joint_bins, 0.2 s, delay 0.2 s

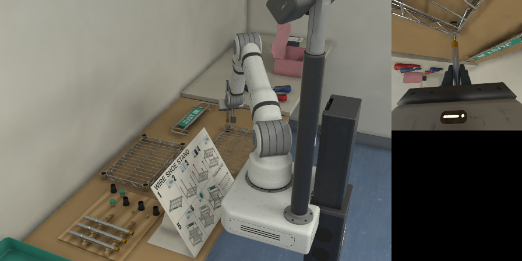R joints 58 58 94 -1 -22 1, 456 -620 125, 42 -64 -65, 84 55 0, 15. Torso joints 592. Base. Camera -276 1255 1196, 37 -77 -51, -91 -42 -3

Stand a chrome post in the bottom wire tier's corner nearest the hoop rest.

128 128 128 128 128 128 1 128 128 128 128
